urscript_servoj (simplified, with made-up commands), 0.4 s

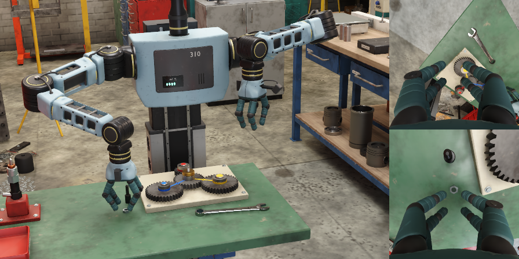R joints 78 61 -95 109 -100 78 158, 439 -258 39, 0 0 -100, 32 95 0, 25, tips 18 -21 131, 19 21 131, -19 21 131, -19 -21 131. L joints 120 44 -107 116 -69 86 20, 405 138 226, 0 0 -100, 68 -73 0, 29, tips 18 23 131, 19 -23 131, -19 -23 131, -19 23 131. Torso joints 714. Base. Camera 1954 -373 796, -92 20 -34, 23 97 -4
right: servoj([1.3694, 1.0708, -1.6517, 1.9050, -1.7499, 1.3644, 2.7512])
right: rq_move(197)
right: set_thumb([0.018, -0.021, 0.131])
right: set_index([0.019, 0.021, 0.131])
right: set_middle([-0.019, 0.021, 0.131])
right: set_ring([-0.019, -0.021, 0.131])
left: servoj([2.0914, 0.7737, -1.8637, 2.0188, -1.2062, 1.4929, 0.3516])
left: rq_move(188)
left: set_thumb([0.018, 0.023, 0.131])
left: set_index([0.019, -0.023, 0.131])
left: set_middle([-0.019, -0.023, 0.131])
left: set_ring([-0.019, 0.023, 0.131])
set_torso([0.714])
set_base([0.000, 0.000, 0.0000])

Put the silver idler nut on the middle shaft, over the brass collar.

right: servoj([1.3479, 1.0637, -1.6593, 1.8874, -1.7641, 1.3413, 2.7755])
left: rq_move(189)
left: set_middle([-0.019, -0.022, 0.131])
left: set_ring([-0.019, 0.022, 0.130])
set_base([0.000, 0.000, 0.0001])
